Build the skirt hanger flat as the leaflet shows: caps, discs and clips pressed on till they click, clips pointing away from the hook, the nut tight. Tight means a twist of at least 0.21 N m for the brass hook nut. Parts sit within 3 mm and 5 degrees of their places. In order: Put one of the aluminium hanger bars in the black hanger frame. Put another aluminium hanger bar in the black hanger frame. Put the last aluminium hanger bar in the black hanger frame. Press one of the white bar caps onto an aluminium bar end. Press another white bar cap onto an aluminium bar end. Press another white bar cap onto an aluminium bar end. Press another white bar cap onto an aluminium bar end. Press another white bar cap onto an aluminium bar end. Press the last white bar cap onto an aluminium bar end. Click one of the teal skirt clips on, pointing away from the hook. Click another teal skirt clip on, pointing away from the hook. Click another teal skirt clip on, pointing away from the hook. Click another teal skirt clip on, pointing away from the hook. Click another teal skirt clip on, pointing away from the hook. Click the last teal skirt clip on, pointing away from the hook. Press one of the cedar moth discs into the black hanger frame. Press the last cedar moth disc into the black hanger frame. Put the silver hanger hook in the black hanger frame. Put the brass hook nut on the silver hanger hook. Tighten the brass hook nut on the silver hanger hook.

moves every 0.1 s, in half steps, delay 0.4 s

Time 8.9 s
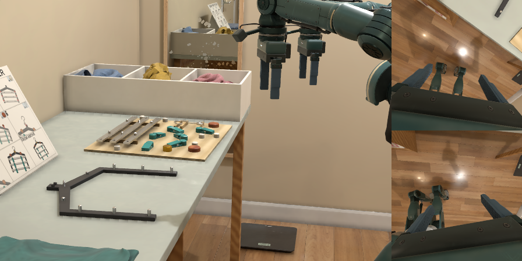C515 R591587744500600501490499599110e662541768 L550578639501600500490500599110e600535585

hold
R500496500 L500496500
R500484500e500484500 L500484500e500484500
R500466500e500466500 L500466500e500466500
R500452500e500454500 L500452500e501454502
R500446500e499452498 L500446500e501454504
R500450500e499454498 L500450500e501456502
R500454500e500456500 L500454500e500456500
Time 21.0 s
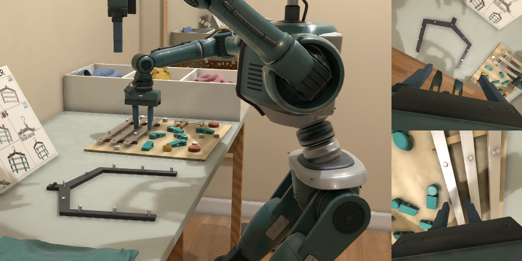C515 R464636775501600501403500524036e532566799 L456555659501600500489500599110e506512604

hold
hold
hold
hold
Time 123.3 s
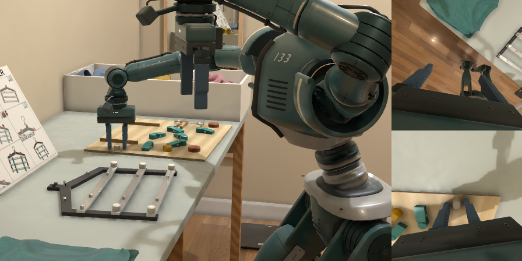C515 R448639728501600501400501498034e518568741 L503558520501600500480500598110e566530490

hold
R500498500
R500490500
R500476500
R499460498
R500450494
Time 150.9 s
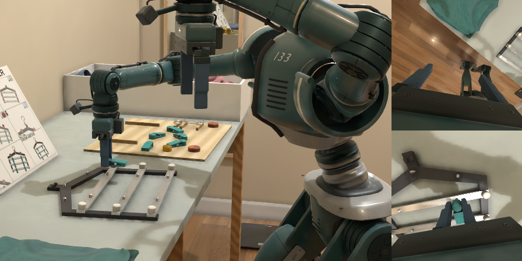C515 R447632660501600500510500600023e493576718 L503558520501600500480500598110e566530490

R500518500
R502518499
hold
hold
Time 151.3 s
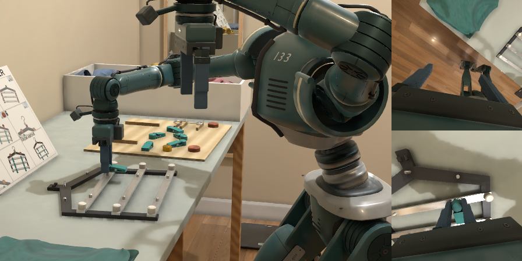C515 R447637661501600500510500600023e493578718 L503558520501600500480500598110e566530490

hold
R502504499
R501490497
R501476497
R501466497
R502476499
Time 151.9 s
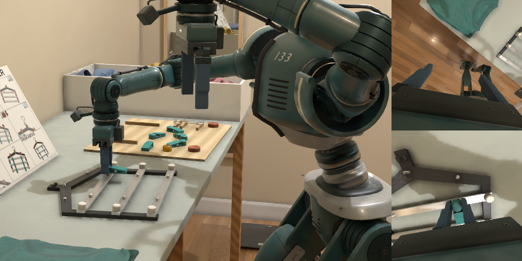C515 R447637661501600500510500600023e493578718 L503558520501600500480500598110e566530490

hold
hold
hold
hold
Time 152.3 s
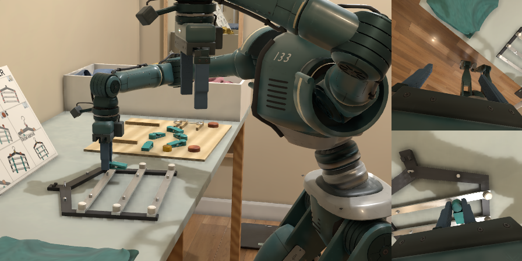C515 R447633660501600500510500600023e493577718 L503558519501600500480500598110e566530490

R500514500
R500528500
R501530502
R498524501
R500520500
R500516500
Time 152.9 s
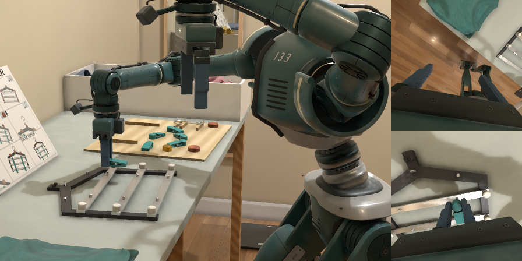C515 R447633660501600500510500600023e493577718 L503558520501600500480500598110e566530490

R500516500
hold
R500504500
hold
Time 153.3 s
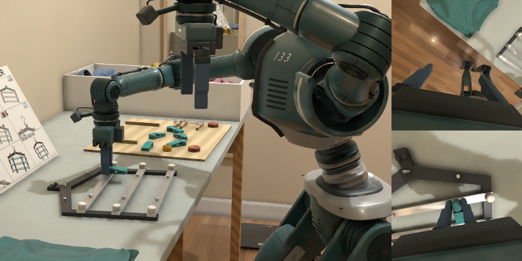C515 R447637660501600500510500600023e493579717 L503558520501600500480500598110e566530490

hold
R500504500500502500510
R500504500500502500509
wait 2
R502490499
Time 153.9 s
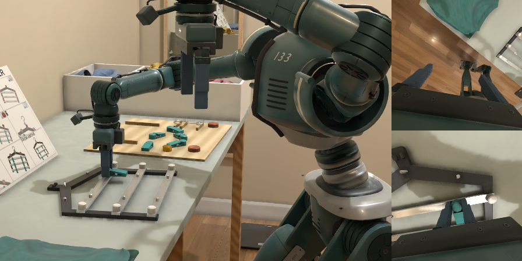C515 R448639660501600500510500600023e494579717 L503558520501600500480500598110e566530490

R504468500e497480503
R503460501500500500480
R503474501
R502494499
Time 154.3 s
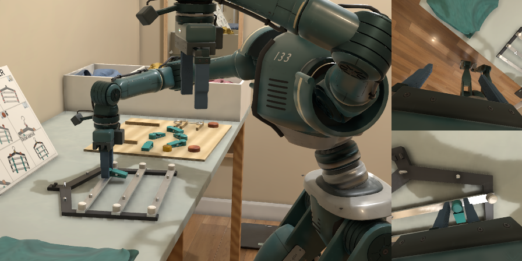C515 R448639660501600500511500599032e494579717 L503558519501600500480500598110e566530490

hold
R499506498
R500518500
R500526500
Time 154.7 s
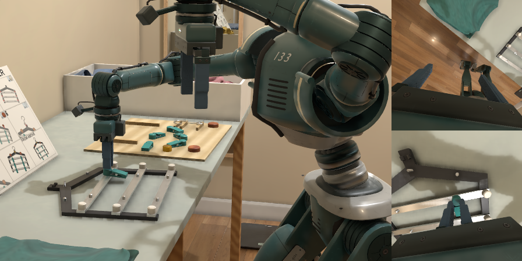C515 R448633660501600500511500599012e493576718 L503558520501600500480500598110e566530490

R500528500
R500530500
R500532500
R500526500
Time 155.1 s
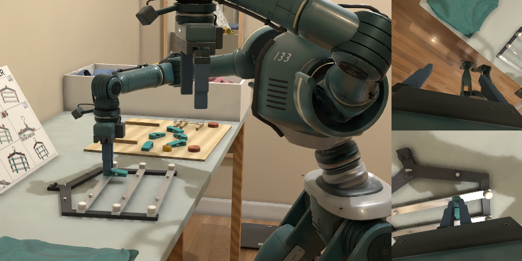C515 R448635660501600500511500599012e493577718 L503558520501600500480500598110e566530490

R501514502
R501504502
R500494500
R500490500500500500520
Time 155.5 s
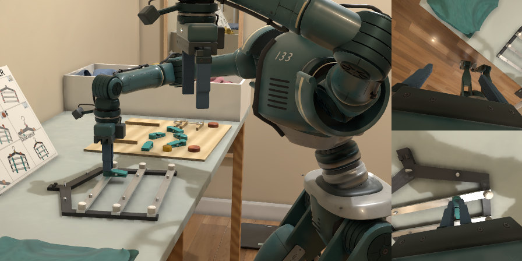C515 R448635660501600500511500599012e493577718 L504558519500600500480500598110e566530490

R500490500
hold
hold
hold
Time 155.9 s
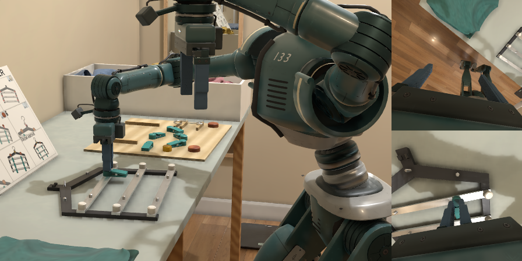C515 R448635660502600500511499599012e493577718 L503558519501600500480500598110e566530490

hold
R500510500
R500526500
R500530500500500500481
R500518500
hold
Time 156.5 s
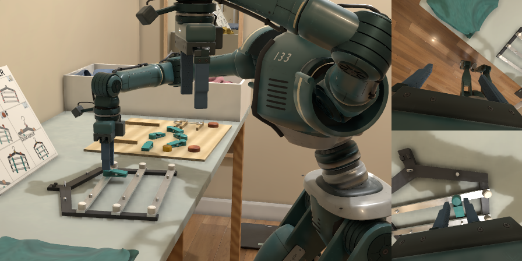C515 R448634660501600500511500599032e493577718 L503558520501600500480500598110e566530490

hold
hold
hold
R500498500
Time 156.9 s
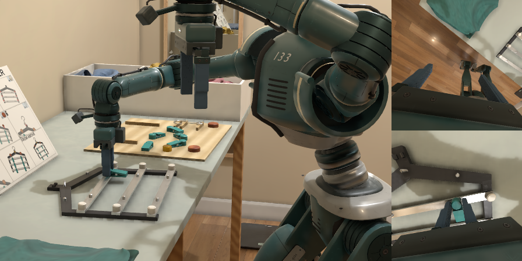C515 R448638660501600500511500599024e494578718 L503558520501600500480500598110e566530490

R500492500
R500490500
hold
R499494498
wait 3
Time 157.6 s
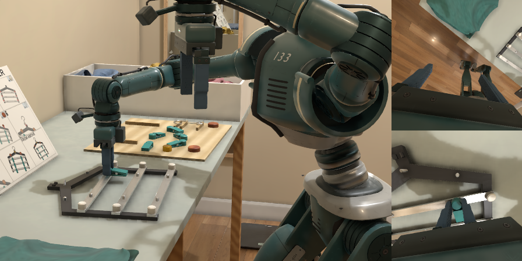C515 R448637660501600501511499599023e494578718 L503558520501600500480500598110e566530490

R500500500
R500502500498500501511
R500502500
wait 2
R500500500
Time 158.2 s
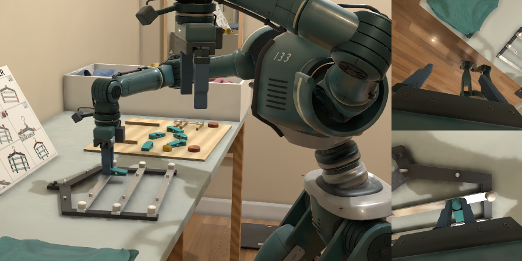C515 R448637660501600501510499599023e493578718 L503558520501600500480500598110e566530490

R500490500
R501478502
R504466509500502500500
R508462521502502499497
R512472538502504499500
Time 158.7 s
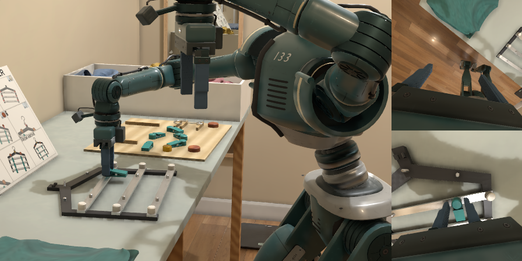C515 R448637660501600500511500599034e494578718 L503558520501600500480500598110e566530490

R517488556500506500500
R523498579500508500500
R528500596500508500500
R531502606499510498500
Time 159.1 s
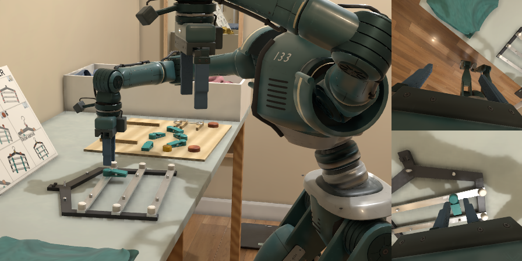C515 R449630663501600501512499599031e494576720 L503558520501600500480500598110e566530490

R533502609499512498500
R532502612500514500500
R532502612502516499500
R533502609502518499500
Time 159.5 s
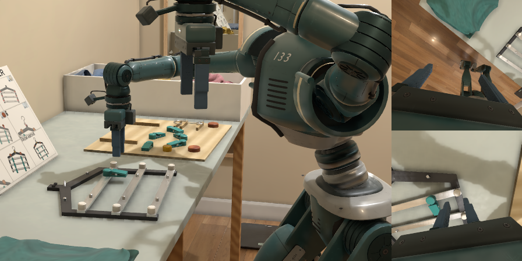C515 R453629677501600500516499599031e504573730 L503558520501600500480500598110e566530490

R531502610500518500500
R533502611500518500500
R532500614500518500500
R533502611500518500500
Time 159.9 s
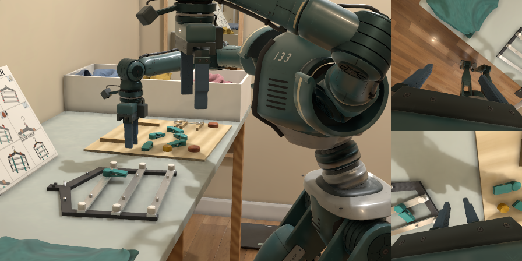C515 R461629703501600501528499596031e521568742 L503558520501600500480500598110e566530490

R532502612502518499500
R531502610502518499500e548486509
R531502610500518500500e544488505
R532502612500516500500
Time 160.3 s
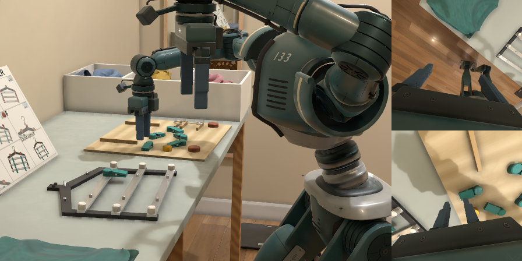C515 R467629724501600501538499592031e536561748 L503558520501600500480500598110e566530490

R534504613502516499500
R531502610500516500500
R531502610500514500500
R528500603500512500500
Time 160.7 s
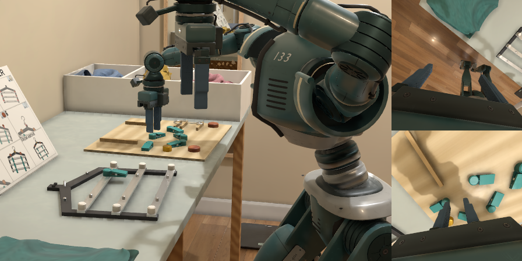C515 R475629750500600501551499586031e546557749 L503558520501600500480500598110e566530490

R526502593502510499500
R522502575502508499500
R515502556501506502500
R509502535501504502500
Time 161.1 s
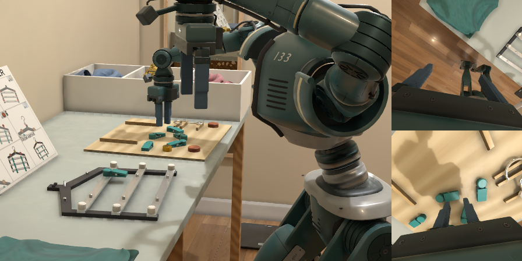C515 R482629770500600501559499581031e550555750 L503558520501600500480500598110e566530490

R504502518502504499500
R502502506
hold
hold
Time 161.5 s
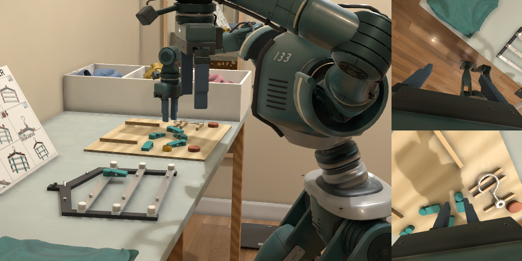C515 R487629787500600501564499577031e549556750 L503558520501600500480500598110e566530490

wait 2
R499518498
R500536496500498500500
R500542496
R499534498
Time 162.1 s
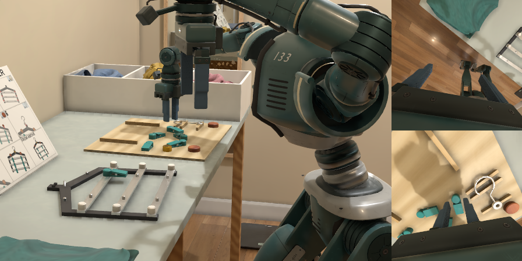C515 R487630789501600502565498576031e548556749 L503558520501600500480500598110e566530490

R500520500
R500508500
hold
R500500500500500500482
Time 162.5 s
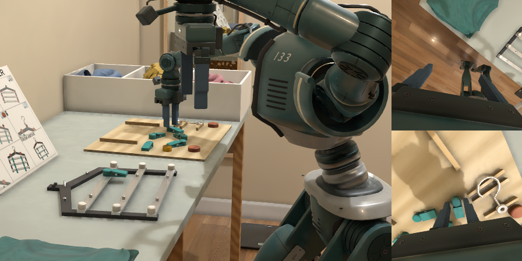C515 R488635788501600502564498576031e547557749 L503558520501600500480500598110e566530490

R500500500
hold
hold
R500498500
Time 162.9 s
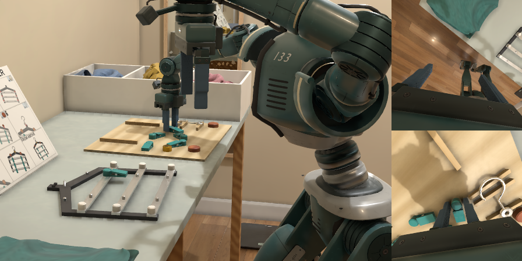C515 R487638788501600502564498576031e546557749 L503558520501600500480500598110e566530490

R500488500
R500476500
R500462496
R500454487
R497462469500498500500
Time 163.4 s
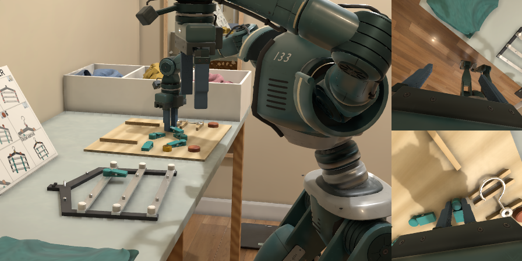C515 R488638788501600502564498576023e546557749 L503558520501600500480500598110e566530490

R494480451500496500500
R489492425500492500500e520496501
R489498408499492498500e517498500
R485498392498490501500e511496500
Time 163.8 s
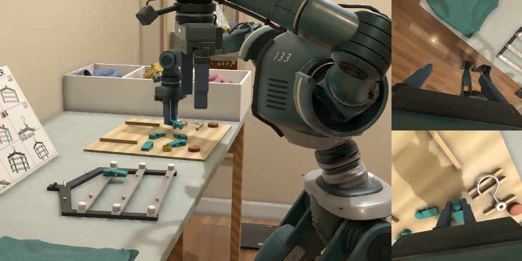C515 R487632787501600502565498576023e548555749 L503558520501600500480500598110e566530490

R487498387498488501500e506496500
R486498383498486501500
R486500383499484498500
R483498382499482498500
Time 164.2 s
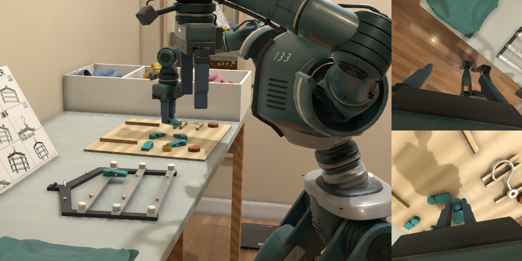C515 R485628773501600502561498579023e553554750 L503558520501600500480500598110e566530490

R484498384497482499500
R484498384498482501500
R484500384498482501500
R486500383500482500500
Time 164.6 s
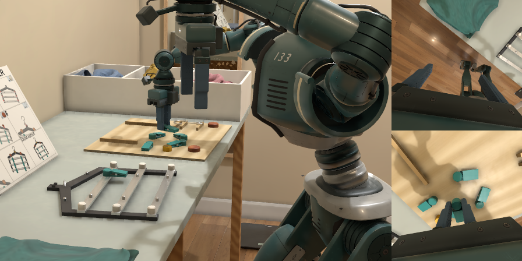C515 R482628749501600502553498585023e553553749 L503558520501600500480500598110e566530490

R484498384500482500500
R485498386500482500500
R485498386498482501500
R484498384498482501500
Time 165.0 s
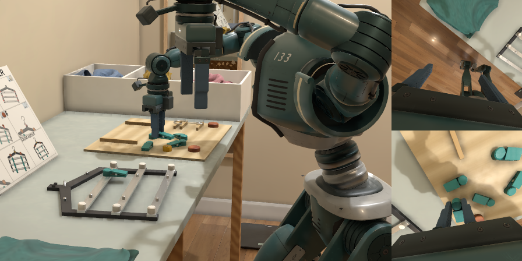C515 R478628724501600501542499591023e545557749 L503558520501600500480500598110e566530490

R484498384499482498500e408534460
R484498384500484500500
R483498387498486501500
R485500392498488501500
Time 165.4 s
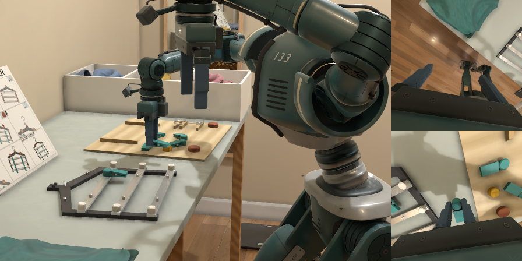C515 R474629700501600501529499596023e531564746 L503558520501600500480500598110e566530490

R487500404500490500500
R491500424500492500500
R492502445498494501500
R494508468
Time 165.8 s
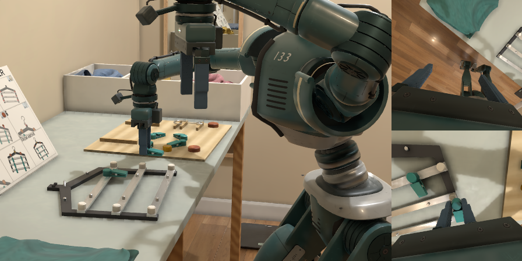C515 R471628679501600501519499598023e512571737 L503558520501600500480500598110e566530490

R498514484
hold
R500504500
hold
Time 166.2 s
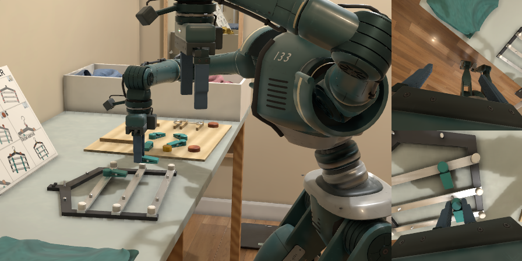C515 R468629660501600500512500599023e500576726 L503558519501600500480500598110e566530490

hold
hold
R498512501
R498524501502498499500
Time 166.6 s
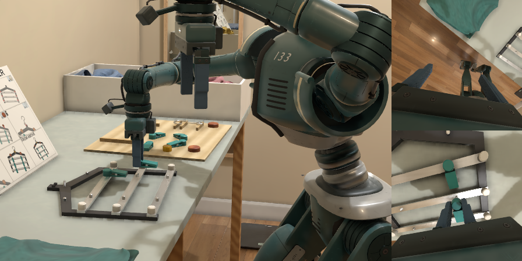C515 R468631657501600500512500599023e499577724 L503558520501600500480500598110e566530490

R500528500
R500524500
R500520500
R500520500
R499524498
R499528498
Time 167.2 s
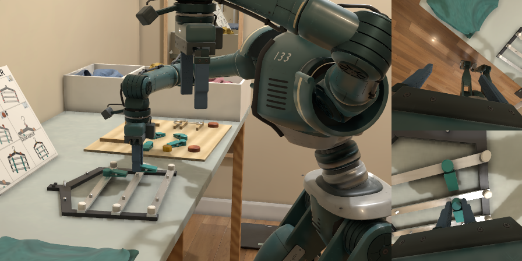C515 R468634658502600501511499599023e499578724 L503558520501600500480500598110e566530490

R500528500
R500526500
R500516500
R500506500
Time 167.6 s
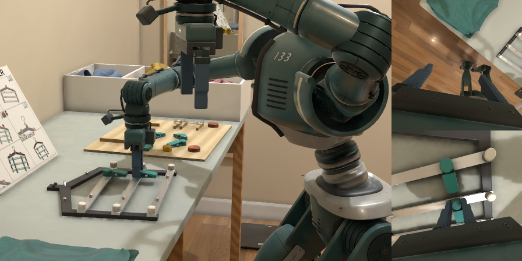C515 R468638658501600501511499599023e499580724 L503558520501600500480500598110e566530490

R500498500
R500490500e499490503
R500488500e499488503
hold
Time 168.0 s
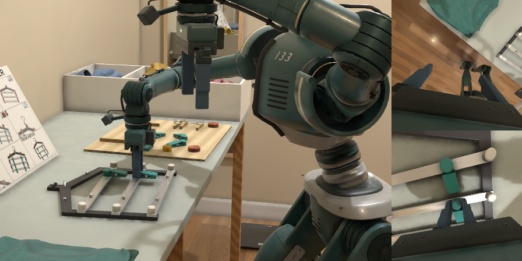C515 R468638658501600501511499599023e499580724 L503558519501600500480500598110e566530489

R499494498498500501500
R499496498
hold
hold
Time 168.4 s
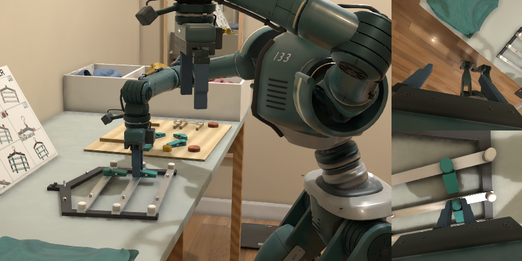C515 R468637658502600501511499599023e499579724 L503558520501600500480500598110e566530490

R499502498
R499506498498500501511
hold
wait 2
R501500502
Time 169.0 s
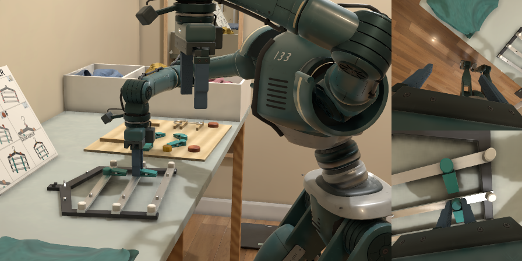C515 R468637658501600501511499599023e499579724 L503558520501600500480500598110e566530490

R503490501
R503478501500498500500
R501464504500496500500
R501460508500490500505
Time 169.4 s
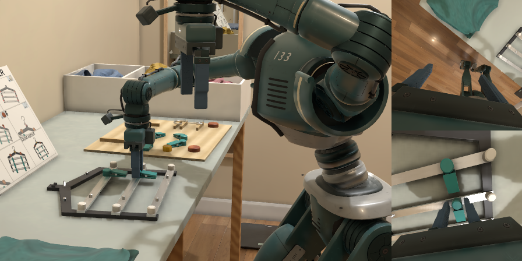C515 R468638658501600501511499599034e499579724 L503558520501600500480500598110e566530489

R504470516500482500500
R506488521500472500500
R509496529500466500500
R512500536500462500500
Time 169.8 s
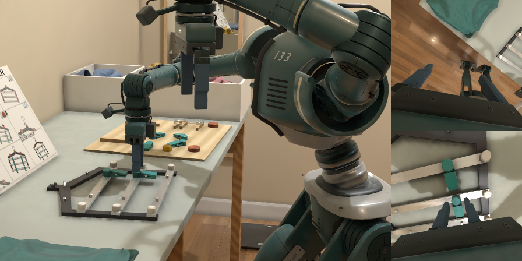C515 R468632658501600500509500600034e499577724 L503558520501600500480500598110e566530489

R513500544500460500500
R515502552502460499500
R519502561502460499500
R521502567500460500500
